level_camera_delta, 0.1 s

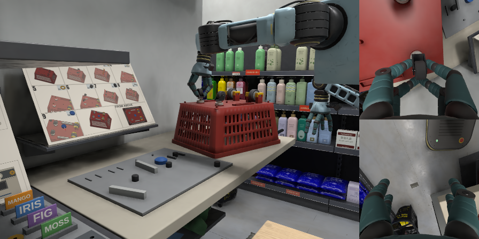R 650 257 1215, 0 100 0, -85 0 -52, 112, tips 19 -66 131, 19 66 131, -19 66 131, -19 -66 131. L 83 82 1167, -14 99 -6, -92 -15 -37, 19, tips 18 17 130, 19 -18 131, -19 -4 125, -19 5 126. Base. Camera 303, 0 17 99, 100 0 0

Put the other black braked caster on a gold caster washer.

R500500500 L504501501500526500485t500475488i500543469m500525482r500474482 B500500500
